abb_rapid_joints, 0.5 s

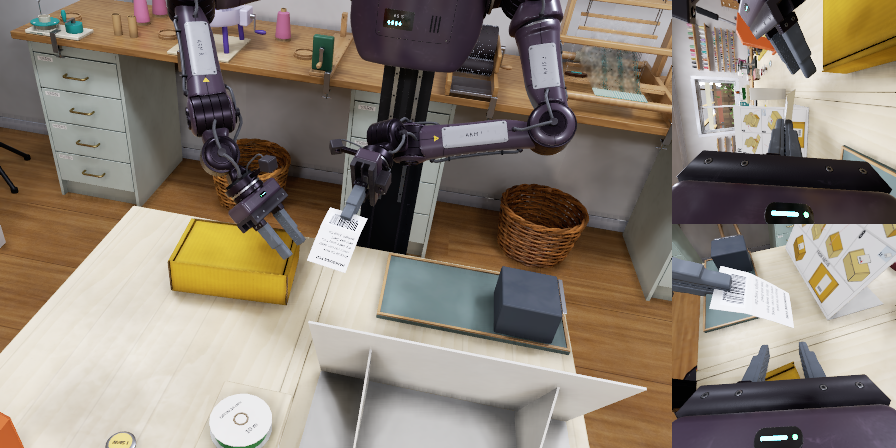R joints 78 51 -108 81 -24 28 53, 576 -149 140, 20 71 -67, 97 -25 2, 42. L joints 43 20 -97 100 58 -56 -57, 526 -55 192, 90 -21 -38, -37 9 -93, 0. Torso joints 906. Base. Camera 1425 40 804, -81 -10 -57, -18 98 8
T_ROB_R: MoveAbsJ [77.6,50.5,-107.6,80.9,-24.3,27.9,53.2], vmax, fine, tool0;
T_ROB_R: g_MoveTo 41.8;
T_ROB_L: MoveAbsJ [42.5,19.9,-96.8,100.4,57.6,-56.2,-56.8], vmax, fine, tool0;
T_ROB_L: g_MoveTo 0.0;
Set_torso [905.9];
Set_base [0.0,0.0,0.0];

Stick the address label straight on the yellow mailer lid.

T_ROB_R: MoveAbsJ [77.6,50.5,-107.6,80.7,-24.3,28.1,53.1], vmax, fine, tool0;
T_ROB_L: MoveAbsJ [42.5,19.8,-96.7,100.2,57.5,-56.2,-56.8], vmax, fine, tool0;
T_ROB_L: g_MoveTo 0.5;
Set_base [-20.1,-95.5,3.6];
